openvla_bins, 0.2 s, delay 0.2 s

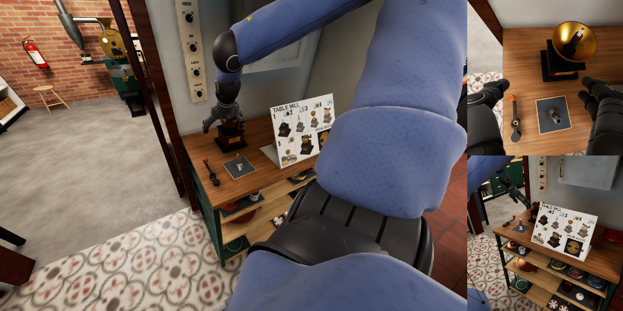R -48 -131 740, -12 32 94, 95 -23 20, 136, tips 0 -80 176, 15 78 178, -15 78 178. Base. Head -46 40. Camera 576, 0 -76 -65

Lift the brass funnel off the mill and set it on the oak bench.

139 101 144 149 126 138 228 128 128 128 128 128 128 128 128 128 128 128 128 128 128
